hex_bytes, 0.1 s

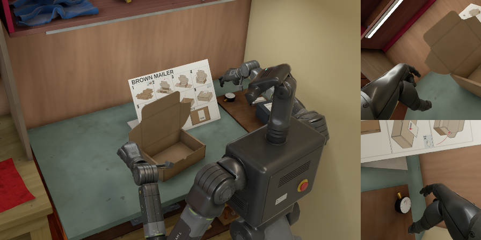R 296 1153 1859, 22 87 45, -90 0 44, 91, tips 15 -7 124, 24 98 125, 6 99 125, -10 40 66, -21 39 59. L -166 1091 1228, -31 78 54, 30 62 -73, 49, tips 15 -3 125, 15 -91 125, 7 -44 74, -10 -40 65, -21 -39 59. Base. Camera 2097, 2 59 80, 100 -3 0

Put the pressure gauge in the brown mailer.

82F7FE84980080080027F80180D7FE7FF7DD7FB8008008008008008008008008008008008008008008007D8800800800800800800800800800800800800800800800800800800
